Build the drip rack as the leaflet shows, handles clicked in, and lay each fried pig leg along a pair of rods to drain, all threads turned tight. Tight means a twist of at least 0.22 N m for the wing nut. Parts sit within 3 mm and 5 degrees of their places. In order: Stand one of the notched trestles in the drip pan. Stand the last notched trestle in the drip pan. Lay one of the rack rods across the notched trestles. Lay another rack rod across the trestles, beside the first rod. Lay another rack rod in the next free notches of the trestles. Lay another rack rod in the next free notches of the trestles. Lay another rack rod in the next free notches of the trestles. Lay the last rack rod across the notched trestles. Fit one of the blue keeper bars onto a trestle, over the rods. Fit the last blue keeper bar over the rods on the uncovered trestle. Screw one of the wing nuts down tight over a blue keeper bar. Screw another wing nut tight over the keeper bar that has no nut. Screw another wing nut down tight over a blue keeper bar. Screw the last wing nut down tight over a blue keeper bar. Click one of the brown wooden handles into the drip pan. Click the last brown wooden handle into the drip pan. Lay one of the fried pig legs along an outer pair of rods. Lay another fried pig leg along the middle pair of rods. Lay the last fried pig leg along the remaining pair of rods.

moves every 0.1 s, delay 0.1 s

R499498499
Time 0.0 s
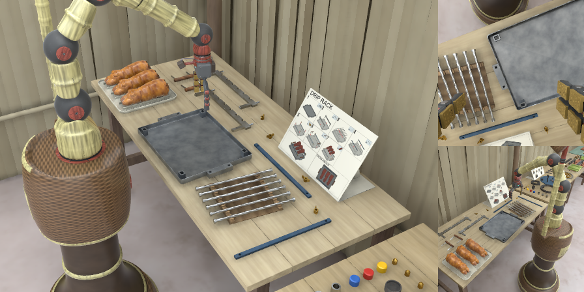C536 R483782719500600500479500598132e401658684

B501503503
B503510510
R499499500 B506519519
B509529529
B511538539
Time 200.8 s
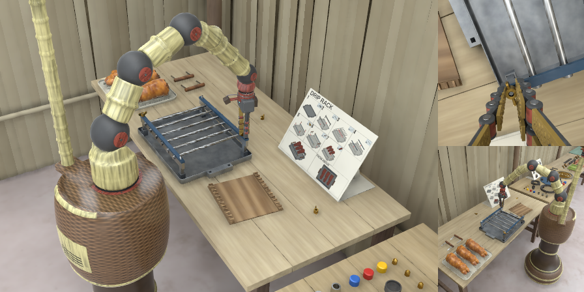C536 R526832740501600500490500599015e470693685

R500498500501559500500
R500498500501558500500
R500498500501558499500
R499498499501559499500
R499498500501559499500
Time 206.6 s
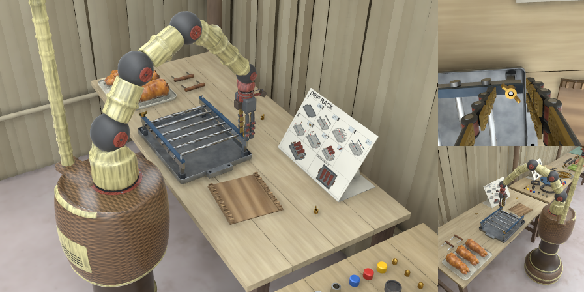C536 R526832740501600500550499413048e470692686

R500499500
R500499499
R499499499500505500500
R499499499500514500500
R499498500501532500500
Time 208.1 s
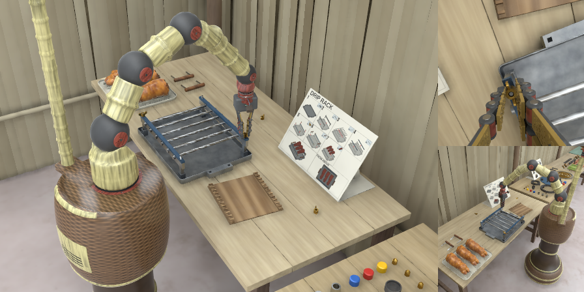C536 R526833740501600500400501491015e470693686

R499498499501558500500
R499498499501558500500
R499498499501559500500
R499498499501559500500
R500498499501558500500
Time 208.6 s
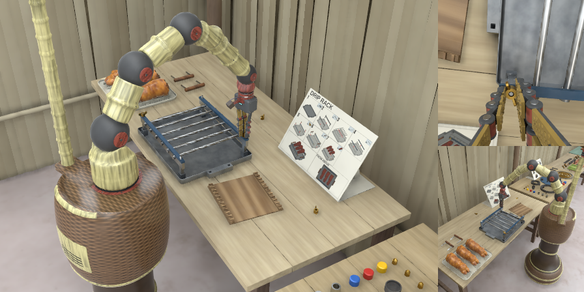C536 R526833740501600500447501585015e470693686

R500498500501558500500
R499498500501559499500
R499498500501559499500
R499498500501559499500
R500498500501559499500
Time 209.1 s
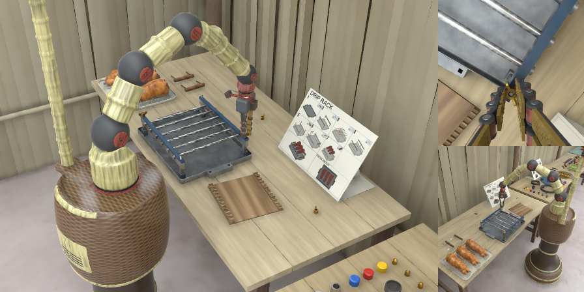C536 R526833740500600500553500585015e470693686

R500498500501558499500
R500498500501558499500
R500498500501559499500
R500498500500559499500
R500498500500554499500
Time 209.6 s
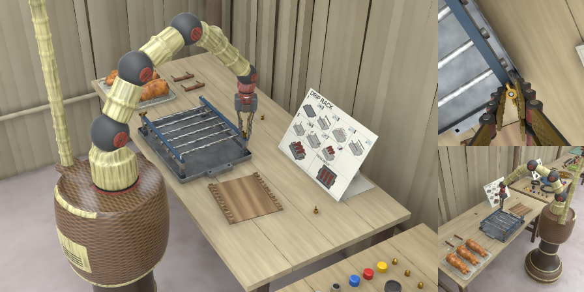C536 R526833740500600500600500491015e470693686

R500498499500534499500
hold
R500498499500502499500
hold
hold
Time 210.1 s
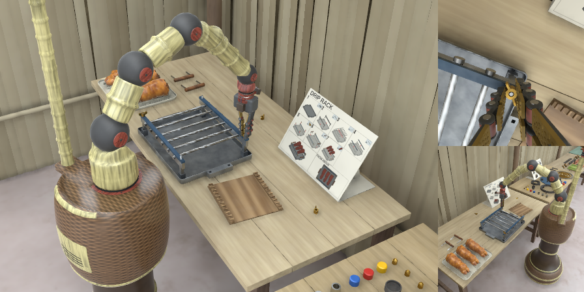C536 R526833740500600500581500442015e470693686

R500498499500499499533
hold
R500498499500499499500
R500498499500498499500
R499499499500498500500
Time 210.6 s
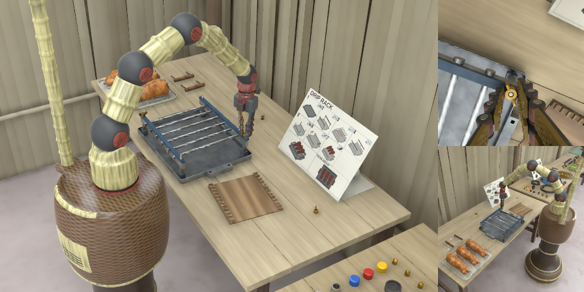C536 R526833740501600500582499443024e470693686

R499498499500497500500
R499497498500492500500
R499496498500484500500
R500496499500467500500
R500497499500452500500
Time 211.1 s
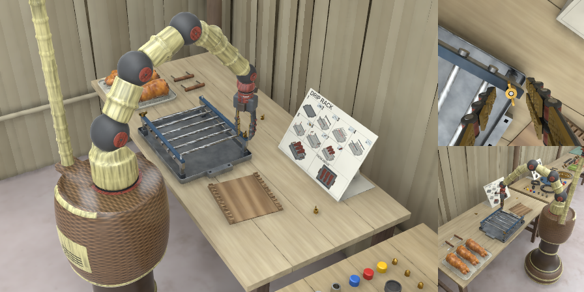C536 R526832740501600500592499461048e470693685

R500499499500446500500
R499499499500444500500
R499498499500444500500
R500498499500444500500
R500498498499444500500
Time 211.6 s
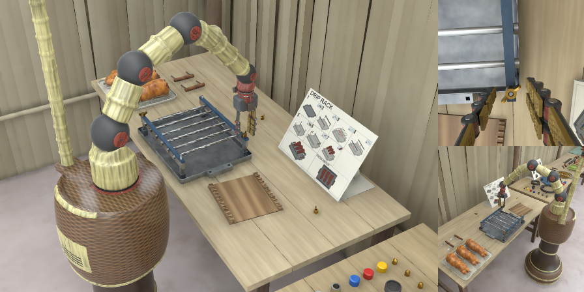C536 R526832740501600500581499559048e470692685

R500498498499444500500
R499498499500444500500
R499499499500445500500
R500499499500445500500
R500498499499448500500
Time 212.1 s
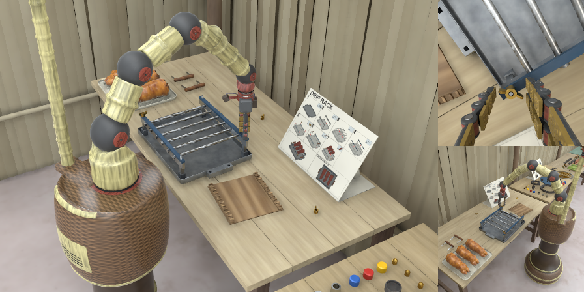C536 R526832740501600500488500599048e470692685

R500498499499467500500
hold
hold
hold
R500498498500499500460
R500498498500498500500
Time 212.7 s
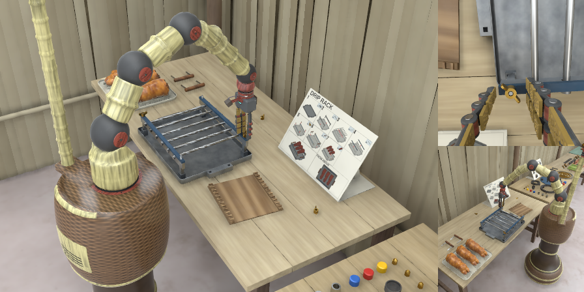C536 R526832740501600500451501587048e470693685

R499499498501498500500
R499500499
R500500499
R500500499500501500500
R499499498500505500500
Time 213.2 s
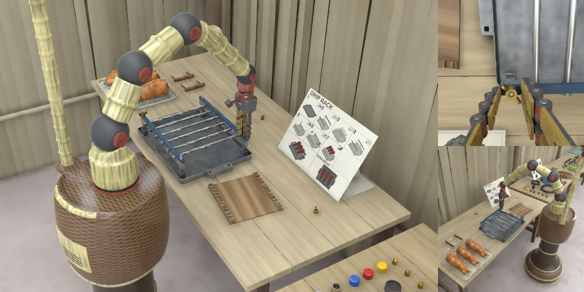C536 R526832740501600500448500586028e470693685

R499499498500513500500
R499499499500528500500
R499499500500542500500
R499498500501548500500
R499498501501549500500
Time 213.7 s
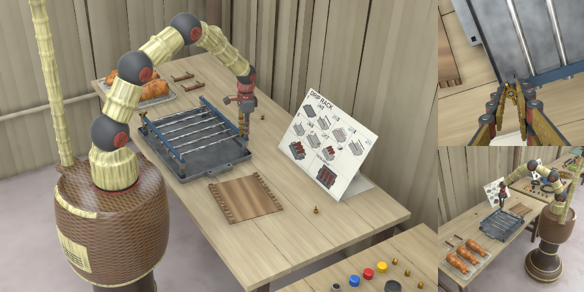C536 R526833740501600499486501599016e470693685

R500498501501550500500
R500498501501550500500
R500498500501550499500
R500498500501546499500
R500498500501530499500
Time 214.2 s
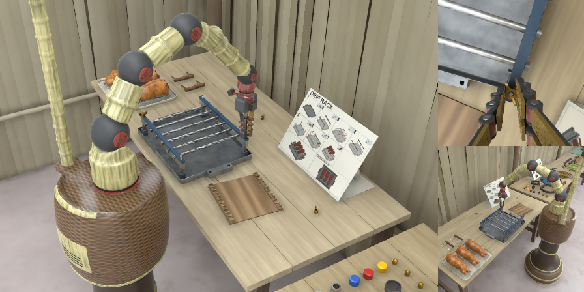C536 R526833740500600499571500571015e470693686

Re506500506
hold
hold
R500498500501511499500
R500498500501517499500
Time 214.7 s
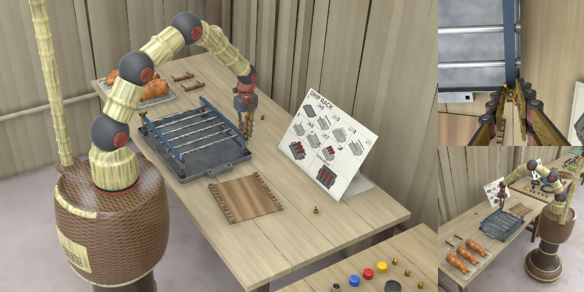C536 R526833740500600499585500552016e471693686

R500498499501514500500
hold
hold
R499498499500503499518
hold
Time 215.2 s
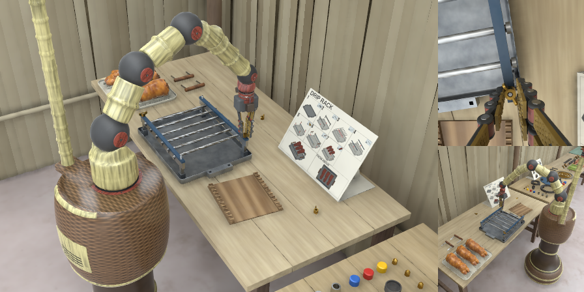C536 R526833740500600500592500539018e471693686

hold
hold
hold
hold
R500497498
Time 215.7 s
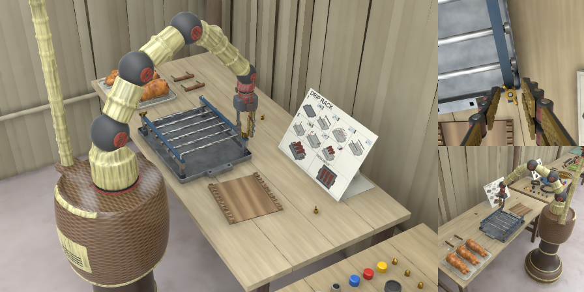C536 R526833740501600500593499537037e470693686

R501485497
R505474492
R516475476501502500500
R527485459500503500500
R534492451500505501500
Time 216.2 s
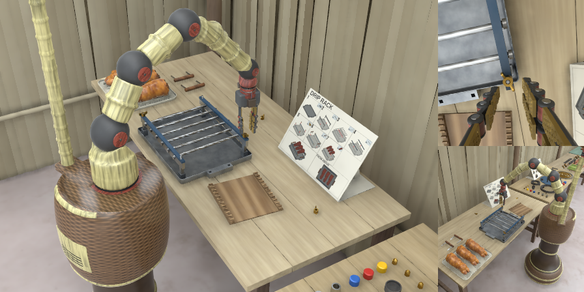C536 R529825736501600500593499536037e470688681

R535496450500507501500
R535499451500507500500
R534500451500507499500
R533501450499507499500
R533503450499507499500
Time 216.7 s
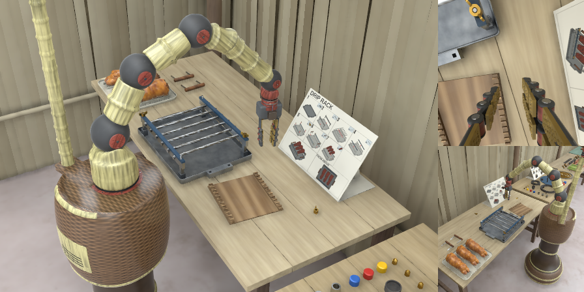C536 R549823709500600501597500525037e479687667

R534505451500507499500
R534506452500508499500
R533508452499508500500
R532510452499507500500
R532513452499507499500
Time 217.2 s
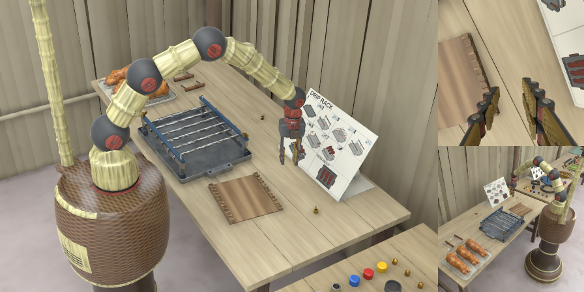C536 R569827683500600501599500511037e491693655

R531515453499507499500
R529517456500507499500
R527521460500506499500
R521524468499504499500
R515524476499503499500
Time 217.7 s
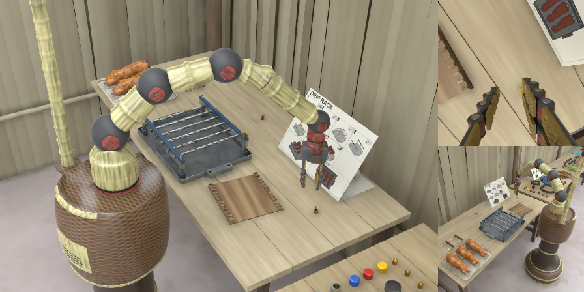C536 R587837658500600501600500498037e503706642

R509522486
R503518493
R500510499
hold
hold
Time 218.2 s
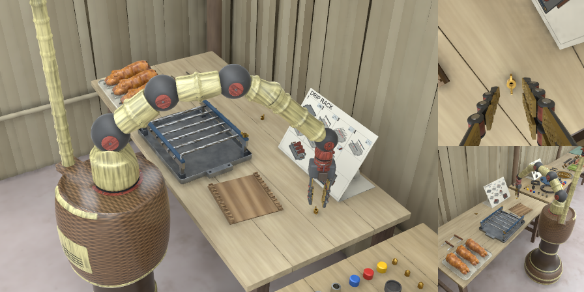C536 R592849651500600500600500495037e509716639

hold
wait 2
R498498500
R497498501
hold
hold
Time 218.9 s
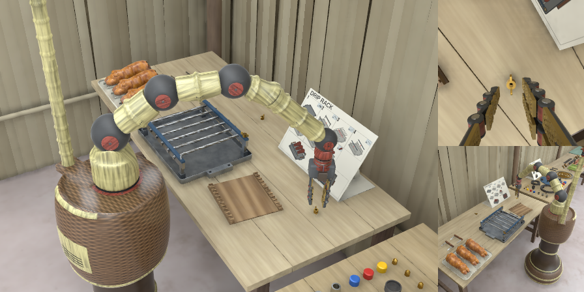C536 R592848651500600500600500495037e508716639

hold
R499510500500501500493
R499522499
R498526499500500501500
R499519499
